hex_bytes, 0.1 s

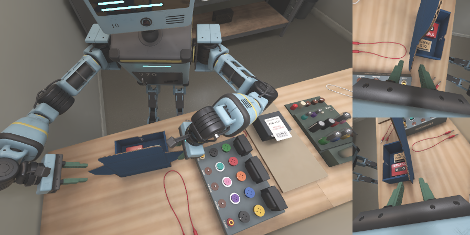R -351 596 126, 65 74 17, 23 2 -97, 40. L -5 581 200, -37 93 -4, -19 -3 98, 40. Base. Camera 795, -3 86 50, 100 3 0

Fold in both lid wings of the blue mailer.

80180889080D7FE7F0A357FE805889800800800A2E800800800
